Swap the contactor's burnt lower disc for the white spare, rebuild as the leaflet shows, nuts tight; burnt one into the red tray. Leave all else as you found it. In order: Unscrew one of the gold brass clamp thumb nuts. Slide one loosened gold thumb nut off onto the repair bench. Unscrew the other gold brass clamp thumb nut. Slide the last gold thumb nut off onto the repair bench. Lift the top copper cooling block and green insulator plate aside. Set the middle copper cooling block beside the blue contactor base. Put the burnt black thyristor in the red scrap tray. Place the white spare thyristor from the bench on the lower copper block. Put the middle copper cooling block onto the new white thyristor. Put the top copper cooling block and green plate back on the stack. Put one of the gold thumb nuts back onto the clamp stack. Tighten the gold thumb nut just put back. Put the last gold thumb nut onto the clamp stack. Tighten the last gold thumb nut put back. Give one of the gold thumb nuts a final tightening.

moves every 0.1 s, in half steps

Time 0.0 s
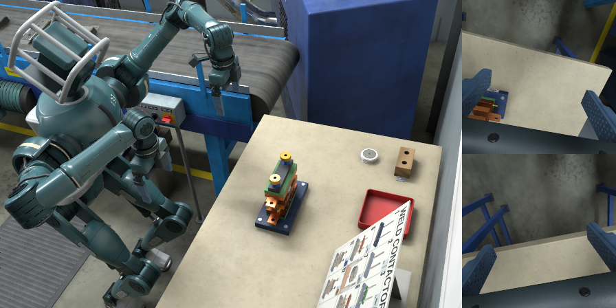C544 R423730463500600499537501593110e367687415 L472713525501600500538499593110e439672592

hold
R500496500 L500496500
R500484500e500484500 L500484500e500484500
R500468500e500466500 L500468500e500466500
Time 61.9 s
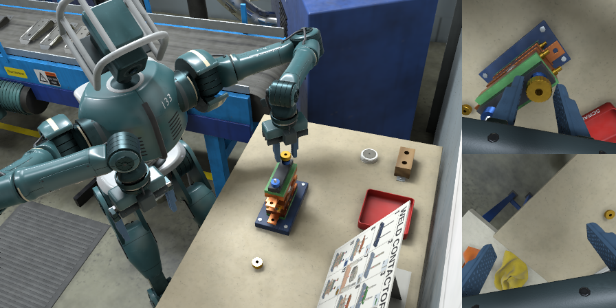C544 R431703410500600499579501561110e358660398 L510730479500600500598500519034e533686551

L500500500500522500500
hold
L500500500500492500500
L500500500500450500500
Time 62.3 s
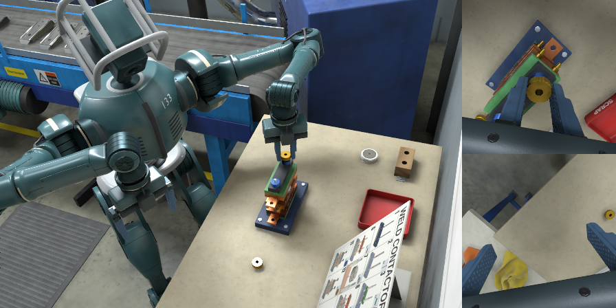C544 R430703410500600499579501561110e358660398 L510730479500600500599500511027e533687551

L500498500500408500500e498490502
L500498500500388500500
L500498500500384500500
L500498500500382500500
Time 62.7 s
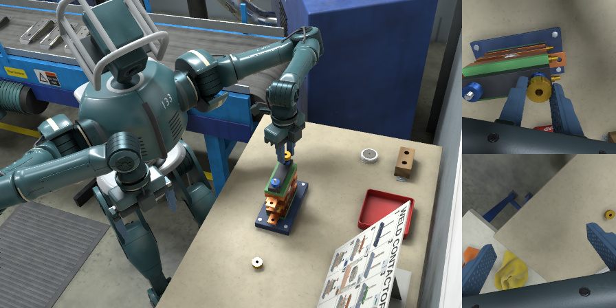C544 R431703410500600499579501561110e358660398 L510730479500600500563500577027e533685551

L500498500500382500500e498492502
L500498500500382500500
L500498500500384500500
L500498500500384500500
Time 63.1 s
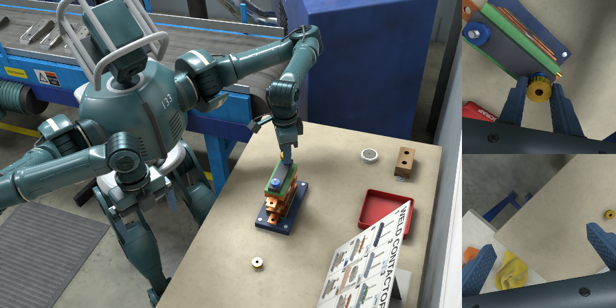C544 R431703410500600499579501561110e358660398 L510729480500600499480501598027e532685552

L500498498500384500500e498488500
L500498498500384500500
L500498498500384500500
L500498498500384500500
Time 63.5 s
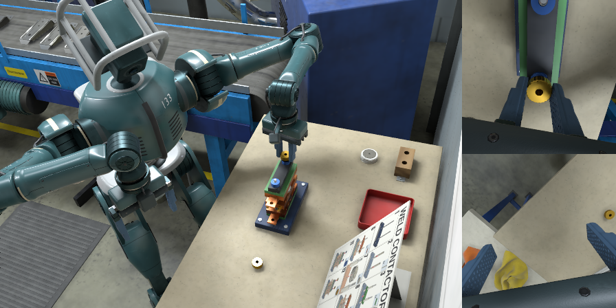C544 R431703410500600499579501561110e358660398 L510729480501600499411501546027e532683552

L500498498500384500500
L500498498500384500500e498490500
L500498498500384500500
L500498498500384500500
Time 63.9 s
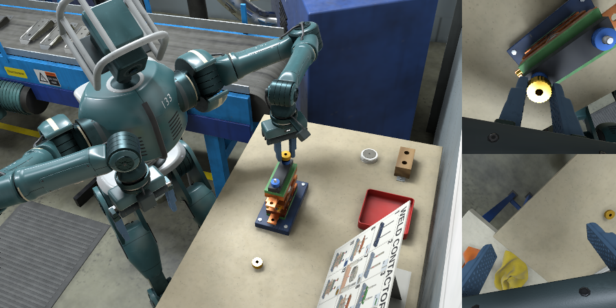C544 R430703410500600499579501561110e358660398 L510729480501600500408501461027e532682552

L502498498500382500500
L502498498500382500500e498490500
L502498498500384500500
L502498498500382500500
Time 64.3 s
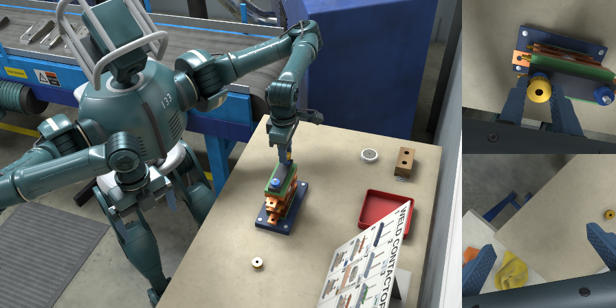C544 R430703410500600499579501561110e358660398 L510729480500600500472500404027e532681552

L502498498500382500500e498492502
L502498498500384500500
L502498498500392500500
L502498498500432500500
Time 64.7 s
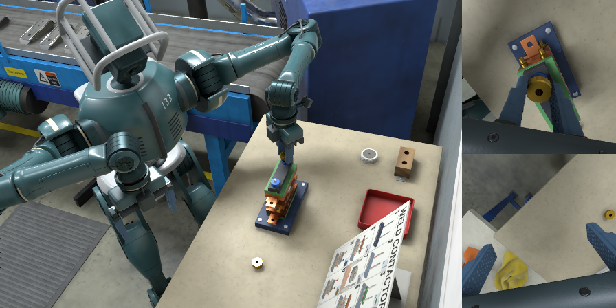C544 R430703410500600499579501561110e358660398 L510729480500600500555500416027e531680552

L502498500500476500500
hold
hold
L502498500500500500510
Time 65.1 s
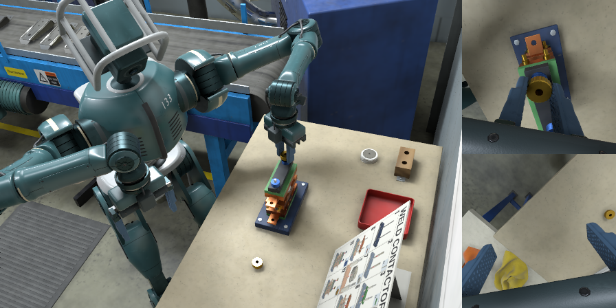C544 R430703410500600499579501561110e358660398 L510729480500600500563500423027e531680552

L502498500500500500509
hold
hold
L500502500500528500500
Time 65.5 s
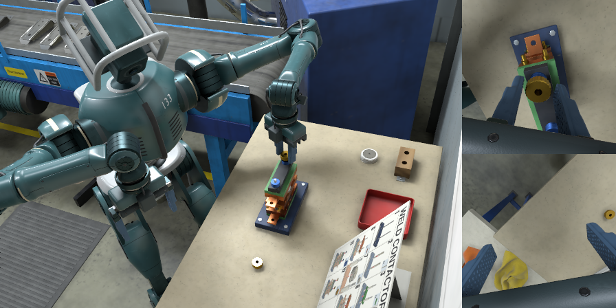C544 R431703410500600499579501561110e358660398 L510729480500600500561500421036e531680552

L500502500500574500500e500498500
L500500500500604500500
L500500500500616500500
L500500500500618500500
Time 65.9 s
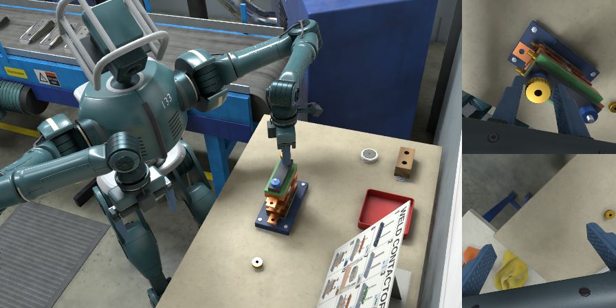C544 R430703410500600499579501561110e358660398 L510729480500600500488500401036e532680552

L500500500500616500500e500502498
L500500500498616500500
L500500500498616500500
L500500500500616500500
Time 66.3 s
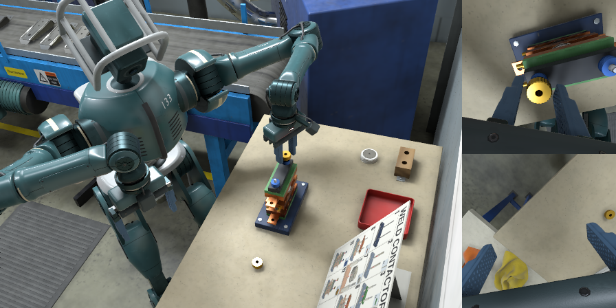C544 R430703410500600499579501561110e358660398 L510729480500600499416500446036e532682552

L500500500500616500500e500500498
L500500500500618500500
L500500500500616500500
L500500500500616500500
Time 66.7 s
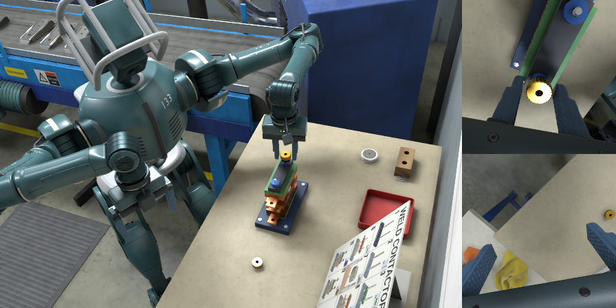C544 R430703410500600499579501561110e358660398 L510729479500600500405500531036e532683551

L500500500498616500500e500502502
L500500500500616500500
L500500500500616500500
L500500500500616500500
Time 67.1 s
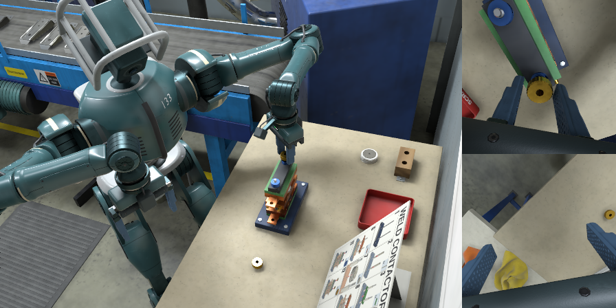C544 R430703410500600499579501561110e358660398 L510729479500600500464500593036e532684551

L500500500500616500500e500502500
L500500500500616500500
L500500500500616500500
L500500500500618500500
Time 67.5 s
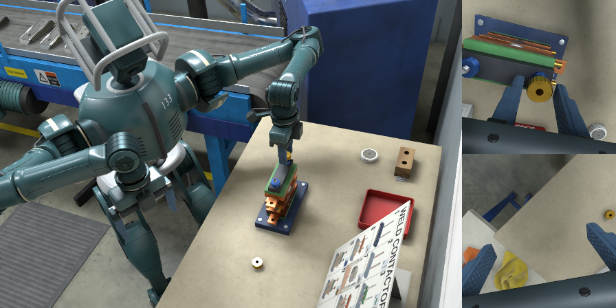C544 R430703410500600499579501561110e358660398 L510729479500600499549500587036e533685551

L500500500500616500500e500500500
L500500500500616500500
L500500500500616500500
L500500500500590500463
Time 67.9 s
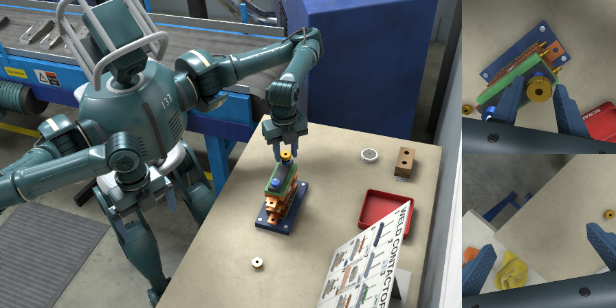C544 R430703410500600499579501561110e358660398 L510729479500600499598500519035e533686551

L500500500500542500500
hold
hold
L500500500500474500500
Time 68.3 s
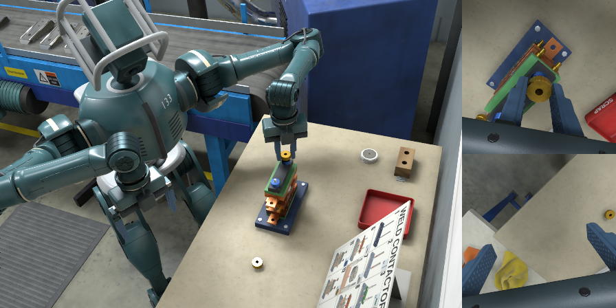C544 R430703410500600499579501561110e358660398 L510729479500600499599500511027e533687551

L500500500500428500500e498490500
L500500500500394500500
L500500500500384500500
L500500500500384500500
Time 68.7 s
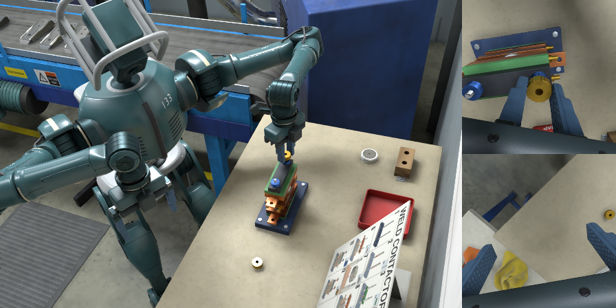C544 R431703410500600499579501561110e358660398 L510729479500600499563500578027e533685551

L500500500500384500500e498492502
L500500500500384500500
L500500500500384500500
L500500500500384500500
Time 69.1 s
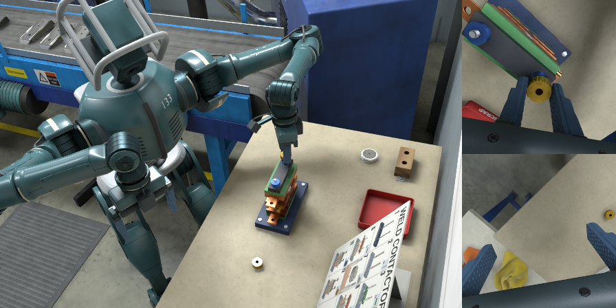C544 R430703410500600499579501561110e358660398 L510729480501600499480501598027e532684552

L500500498500384500500e498490498
L500500498500384502500
L500500498500382502500
L500500498500384500500
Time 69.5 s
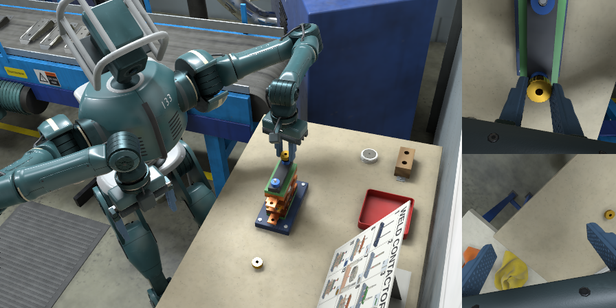C544 R430703410500600499579501561110e358660398 L510729480500600500411501546027e532683552

L500500498500382500500e498490500
L500500498500384500500
L500500498500384500500
L500500496500384500500
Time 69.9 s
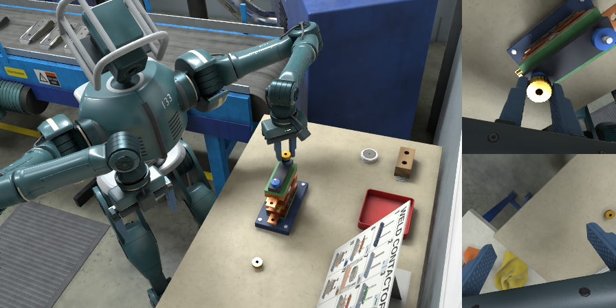C544 R430703410500600499579501561110e358660398 L510729480500600500408500461027e532682552

L502500496500384500500
L502500498500382500500e498490502
L502500498500384500500
L502500498500384500500
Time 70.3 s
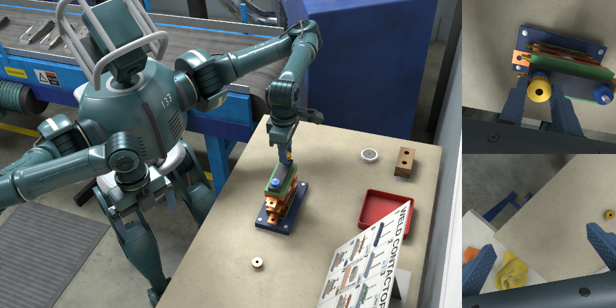C544 R430703410500600499579501561110e358660398 L510729480500600500472500404027e532681552

L502500498500382500500
L502500498500384500500e498492502
L502500498500384500500
L502498500500410500500
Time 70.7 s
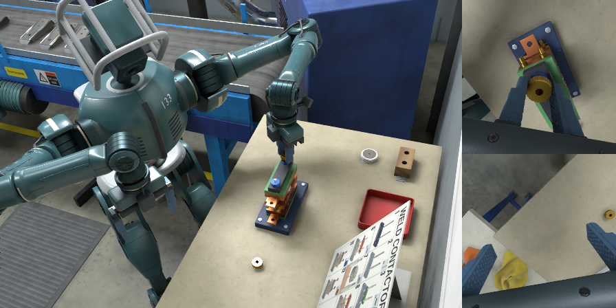C544 R430703410500600499579501561110e358660398 L510729479500600499554500416027e531680552

L502494500500456500500
L502490500500488498500
L502490500
L500492500
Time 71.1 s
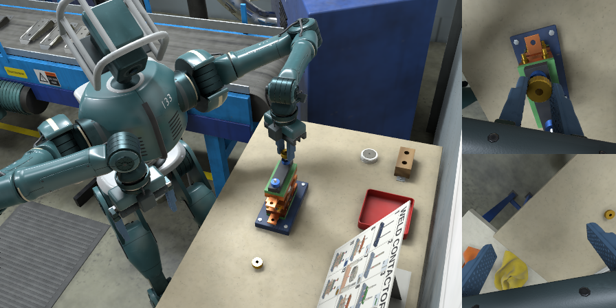C544 R431703410500600499579501561110e358660398 L510727480501600499563499423027e531679552

hold
hold
hold
L502496504
L508496512
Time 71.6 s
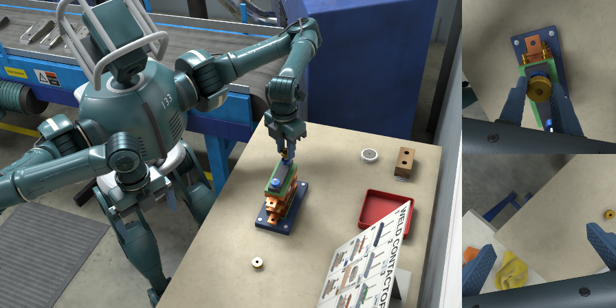C544 R430703410500600499579501561110e358660398 L511726480501600499563499422027e531679553

L518508524
L529524539500502502500
L539542553502512502500
L545554561502528500500
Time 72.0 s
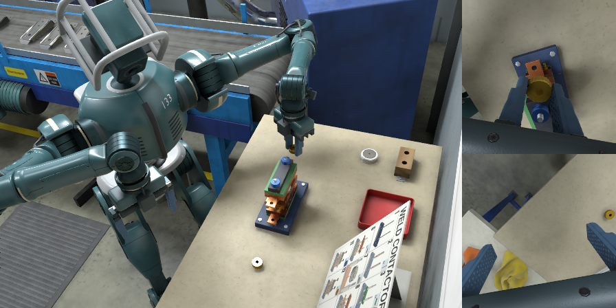C544 R431703410500600499579501561110e358660398 L518733490500600500558500418027e530685562

L547560561500560498500
L545564559500588498500
L541564557500600500500
L541568553500604500500
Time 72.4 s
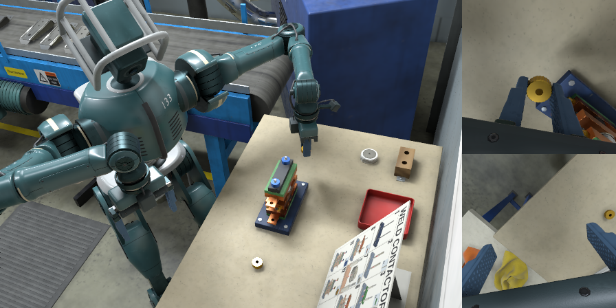C544 R430703410500600499579501561110e358660398 L528747502500600500496500400027e523695577

L537572551500606500500
L533574547498604500500e469524537
L525570534498578498500e478518526
L516560518500546498500e490510512
